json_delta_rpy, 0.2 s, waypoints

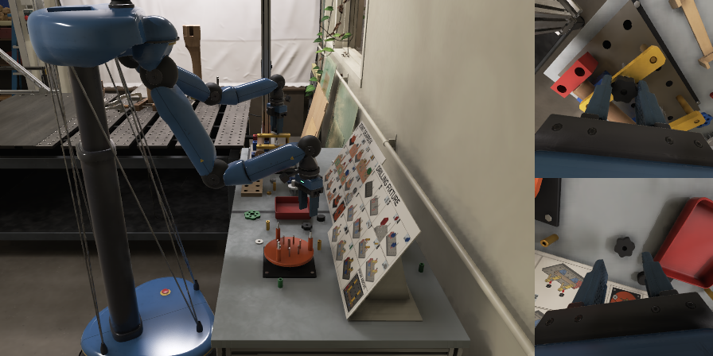R 485 -440 81, 2 -1 -100, -8 100 -1, 51. L 708 231 133, 0 0 -100, 23 -97 0, 35. Base. Camera -221 -1578 798, 40 82 -41, 90 -44 0

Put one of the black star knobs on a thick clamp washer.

{"right": {"position": {"x": 0.5, "y": 0.0, "z": -0.3}}, "left": {"position": {"x": 0.6, "y": -0.4, "z": -2.1}, "rotation": {"roll": 0.0, "pitch": 0.0, "yaw": -0.2}, "grip": 0.49}, "base": {"forward": 0.0, "left": -0.1, "turn_left": 0.0}}
